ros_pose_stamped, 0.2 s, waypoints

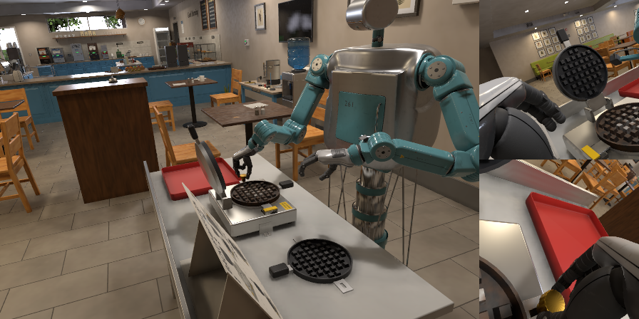R 469 -288 109, 0 0 -100, 36 -93 0, 14, tips 16 26 125, 15 66 126, 7 43 74. L 442 69 219, 12 -58 -81, -81 42 -41, 56, tips 15 -11 125, 21 -82 126, 4 -83 125. Base. Camera 1176 738 652, -52 -77 -35, -81 58 -6
right_pose: {position: {x: 0.4687, y: -0.2878, z: 0.1093}, orientation: {x: 0.983, y: 0.185, z: -0.003, w: 0.001}}
right_gripper: {position: 0.0137}
right_thumb: {thumb_x: 0.0156, thumb_y: 0.0261, thumb_z: 0.1246}
right_index: {index_x: 0.0152, index_y: 0.0663, index_z: 0.1259}
right_middle: {middle_x: 0.0066, middle_y: 0.0433, middle_z: 0.0740}
left_pose: {position: {x: 0.4423, y: 0.0686, z: 0.2192}, orientation: {x: 0.450, y: -0.838, z: 0.296, w: 0.090}}
left_gripper: {position: 0.0561}
left_thumb: {thumb_x: 0.0151, thumb_y: -0.0114, thumb_z: 0.1246}
left_index: {index_x: 0.0211, index_y: -0.0823, index_z: 0.1257}
left_middle: {middle_x: 0.0042, middle_y: -0.0828, middle_z: 0.1253}
base: {forward: 0.0000, left: 0.0000, turn_left: 0.000}

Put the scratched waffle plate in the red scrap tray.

right_pose: {position: {x: 0.4687, y: -0.2878, z: 0.1093}, orientation: {x: 0.956, y: 0.295, z: -0.002, w: 0.001}}
right_gripper: {position: 0.0000}
right_thumb: {thumb_x: 0.0166, thumb_y: 0.0421, thumb_z: 0.1196}
right_index: {index_x: 0.0172, index_y: 0.0493, index_z: 0.1199}
right_middle: {middle_x: 0.0066, middle_y: 0.0433, middle_z: 0.0712}
left_pose: {position: {x: 0.4422, y: 0.0686, z: 0.2193}, orientation: {x: 0.450, y: -0.838, z: 0.296, w: 0.090}}
left_gripper: {position: 0.0562}
left_thumb: {thumb_x: 0.0152, thumb_y: -0.0110, thumb_z: 0.1246}
left_index: {index_x: 0.0211, index_y: -0.0825, index_z: 0.1257}
left_middle: {middle_x: 0.0042, middle_y: -0.0827, middle_z: 0.1254}
